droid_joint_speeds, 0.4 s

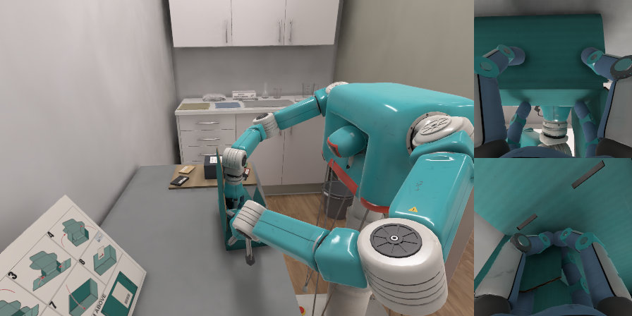R joints 67 18 -70 74 65 -83 -38, 483 -40 820, 6 0 -100, -25 97 -1, 1, tips 0 -7 123, 8 0 122, 0 7 124, -7 0 123. L joints 55 58 -70 101 -70 38 83, 453 129 880, 7 -74 -67, 65 54 -52, 81, tips 0 46 123, 46 0 123, 0 -48 123, -47 0 123. Torso joints 462. Base. Camera 476 745 1374, -2 -92 -40, -100 2 -1

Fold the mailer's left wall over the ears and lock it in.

[0.00, 0.00, 0.00, 0.00, 0.00, 0.00, 0.00, 1.00, 0.000, 0.000, 0.000, 0.000, 0.000, 0.000, 0.000, 0.000, -0.002, 0.000, 0.000, 0.000, 0.57, -0.19, -0.45, 0.04, -0.65, 0.34, 0.95, 0.36, 0.000, 0.000, 0.000, 0.000, 0.000, 0.000, 0.000, 0.000, 0.000, 0.000, 0.000, 0.000, 0.000, 0.000, 0.000, 0.000]
